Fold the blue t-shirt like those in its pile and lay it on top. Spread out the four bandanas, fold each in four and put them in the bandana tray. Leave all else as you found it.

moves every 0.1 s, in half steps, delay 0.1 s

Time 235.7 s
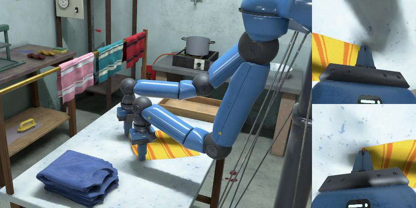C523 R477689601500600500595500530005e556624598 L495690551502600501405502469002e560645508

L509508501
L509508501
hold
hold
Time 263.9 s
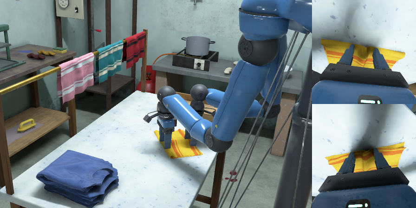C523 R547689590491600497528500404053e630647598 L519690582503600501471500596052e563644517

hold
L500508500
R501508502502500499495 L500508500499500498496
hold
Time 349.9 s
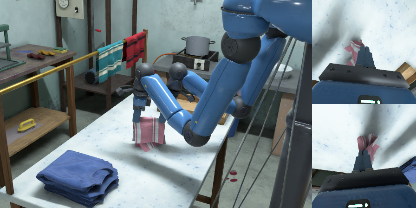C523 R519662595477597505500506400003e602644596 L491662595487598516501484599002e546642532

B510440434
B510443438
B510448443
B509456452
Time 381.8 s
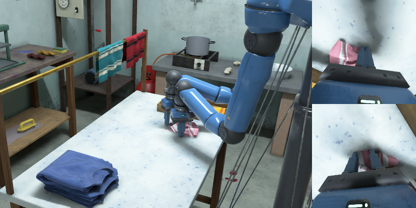C523 R527688631501600498587500548036e605644624 L538689604503600503402503481001e578646536

R500508500
hold
hold
R500506500500500500495
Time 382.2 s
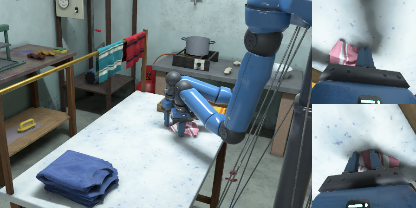C523 R527689631501600499587500548036e605644624 L538689604503600503402503481001e578646536

hold
hold
hold
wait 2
R500506500498500501496
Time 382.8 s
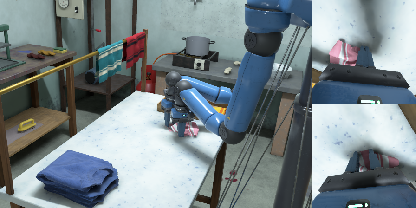C523 R527689631501600499588500548031e605644624 L538689604503600503402503481001e578646536

hold
R500506500500500500500
hold
R500506500500500500496
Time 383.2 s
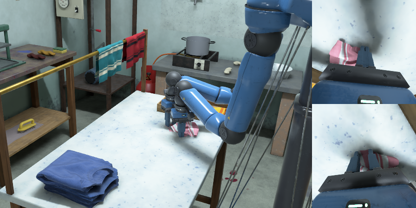C523 R527689631501600498588500548028e605644624 L538689604503600503402503481001e578646536

hold
hold
hold
R500506500500500500495
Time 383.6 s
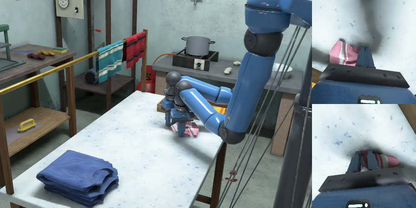C523 R527689631501600499588500548024e605644624 L538689604503600503402503481001e578646536

hold
hold
hold
R500506500498500501496
hold
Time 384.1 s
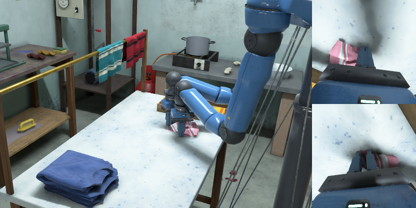C523 R527689631501600498588500548015e605644624 L538689604503600503402503481001e578646536

R500506500500500500500
hold
R500506500500500500496
hold
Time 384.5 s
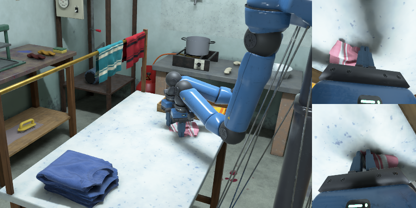C523 R527689631500600498588500548012e605644624 L538689604503600503402503481001e578646536

hold
hold
R500506500500500500497
hold
hold
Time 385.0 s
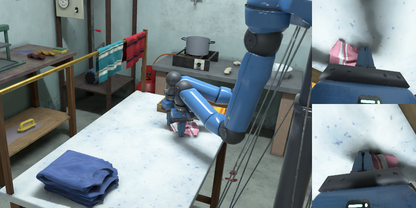C523 R527689631500600499588500548008e605644624 L538689604503600503402503481001e578646536

hold
R500506500500500500497
hold
R500506500500500500505
hold
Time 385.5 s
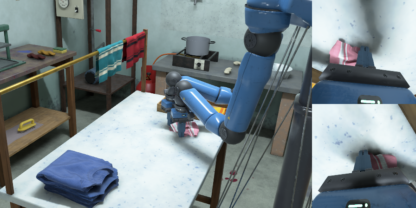C523 R527689631500600499588500548002e605644624 L538689604503600503402503481001e578646536

hold
R500506500500500500495
hold
hold
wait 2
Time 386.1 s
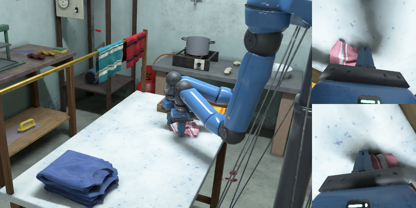C523 R527689631500600499588501548002e605644624 L538689604503600503402503481001e578646536

hold
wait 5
R501500502498502501500 L499498498499500503500
R499492503498504501500 L498486496501498508500
R497480503499506503500 L496470495501496513500
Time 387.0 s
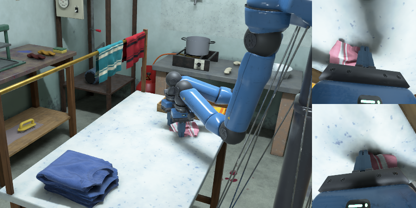C523 R527689631500600498588501548002e605644624 L538689604502600503402502481001e579646536

R497468503498508505500 L495460493501496517500
R496464502496510506500 L494454490503496523500
R494460500495510509500 L490450487502494525500
R492460501495508513500 L489452485500494526500
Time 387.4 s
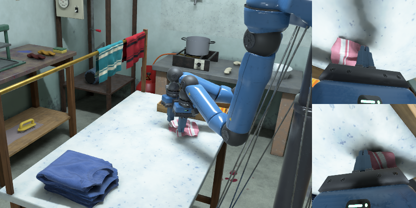C523 R526683631496600496590505542002e605644625 L537681602488599504403490478001e581647533

R487462501494506516500 L489454483500494526500
R487464499493508518500 L488456481498494527500
R486462497491508521500 L486458478498494527500
R483462496491506521500 L485460476498494527500
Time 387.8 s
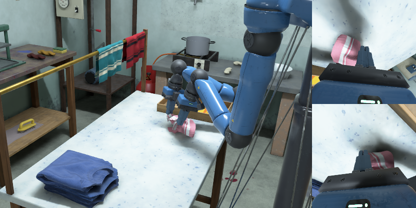C523 R523674632484598492592517536002e607645625 L534670598469595503408470474001e584647530

R481462497491506521500 L485460476498494527500
R481462497492506523500 L484458477496494526500
R481460497494504522500 L482456477495494524500
R479458496493502520500 L482454477497494523500
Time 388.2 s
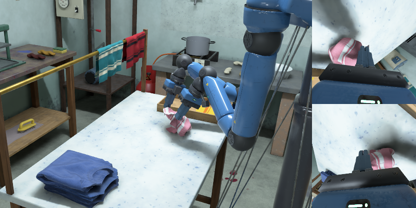C523 R519666631468594487589535530002e609645625 L531661593450587500417452470001e585647527

R477456497493504518500 L483452475496494521500
R474452496494504518500 L481452475493496520500
R474452496494504518500 L477450477493496520500
R474452494494504518500 L477448477493496520500
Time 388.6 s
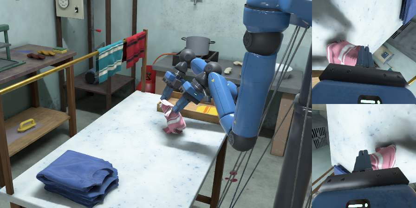C523 R514656630454587484583549526002e609645626 L526650588437577495427438469001e586647527

R472450495494504518500 L477446477495498519500
R469448493496502517500 L475446476494498518500
R469448493496502517500 L475448476492496516500
R469448493495504515500 L475448478492496516500
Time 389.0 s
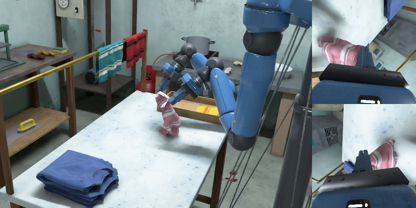C523 R508644628443580482577560522002e605644626 L521638582426567491438428471001e585647528

R468450496495504513500 L474448479491498515500
R468450496496502512500 L474448479493498514500
R468450496499502513500 L472448479493496514500
R467450499498502512500 L470448480492496512500
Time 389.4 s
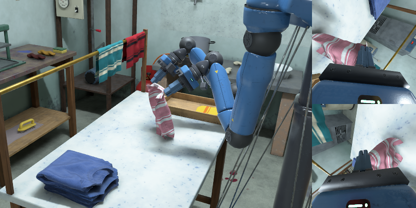C523 R501633626435573479570569518002e599642627 L515627578420558486447420474001e584647532

R467452499498502512500 L471448482491496510500
R468456501499502509500 L473454483493496509500
R470462502499502507500 L476460484493498509500
R477472503500502506500 L481468486494498507500
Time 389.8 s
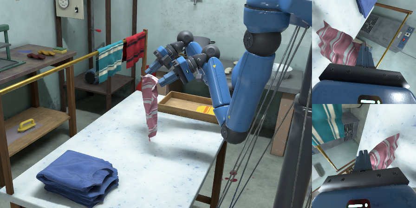C523 R494622624429567478564575517002e592639628 L509616576416551482453414478001e580646538

R485482506 L488478488497496503500
R492492508 L494488492
L500496494499498503500
hold
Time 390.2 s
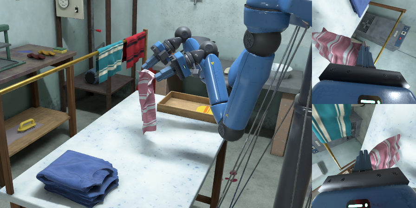C523 R491617623427564477562577516002e588637628 L505611574414548481456412480001e578645541

hold
hold
hold
hold
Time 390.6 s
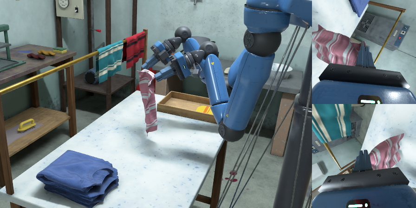C523 R491617623427564477562577516002e588637628 L505611574414547481457412480001e579645540

hold
hold
hold
hold
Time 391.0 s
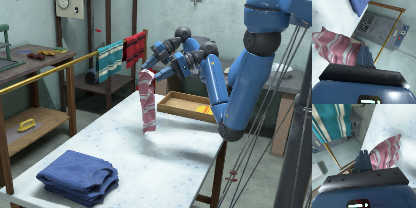C523 R491617623427564477562577516002e588637628 L505611574414547481457412480001e579645540

hold
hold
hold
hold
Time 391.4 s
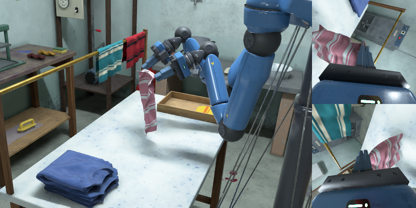C523 R491617623427564477562577516002e588637628 L505611574414547481457412480001e579645540

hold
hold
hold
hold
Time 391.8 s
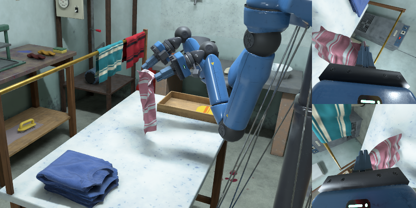C523 R491617623427564477562577516002e588637628 L505611574414547481457412480001e579645540

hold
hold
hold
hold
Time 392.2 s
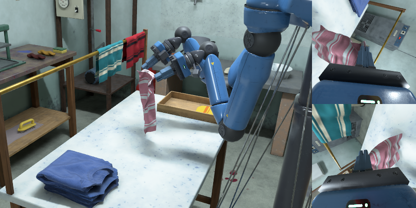C523 R491617623427564477562577516002e588637628 L505611574414547481457412480001e579645540

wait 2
R499502509 L500500496
R499500507 L500502500
R500500504 L501502502499498498500
R502500504 L500502504501498497500
R503500501 L499504507
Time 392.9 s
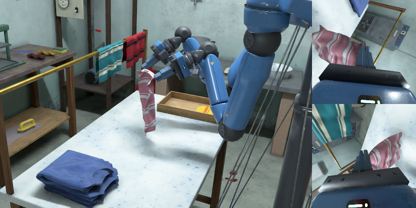C523 R491616623427564477562577516002e588637628 L505611575414547481456412481001e578645541

R502498499 L498506510
R501498497 L499504509
L499502507499500498500
hold
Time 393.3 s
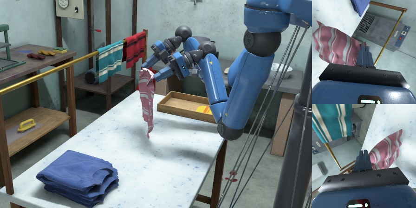C523 R491616623427565478562576516002e588637628 L504612577414548480456413480001e578645542

hold
hold
hold
hold
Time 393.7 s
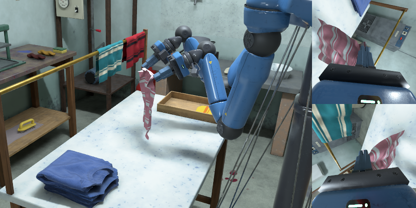C523 R491616623427565478563576516002e588637628 L504612577415548480455413480001e577645542

R502500499
hold
hold
hold
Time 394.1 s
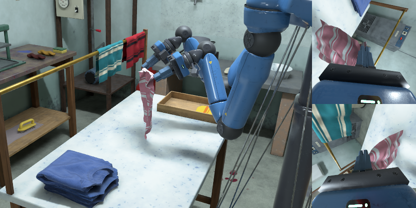C523 R491616623427565478563576516002e588637628 L504612577415548480455413480001e577645542

hold
hold
hold
hold
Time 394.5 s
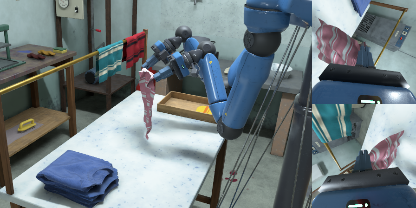C523 R491616623427565478563576516002e588637628 L504612577415548480455413480001e577645542

hold
hold
hold
hold
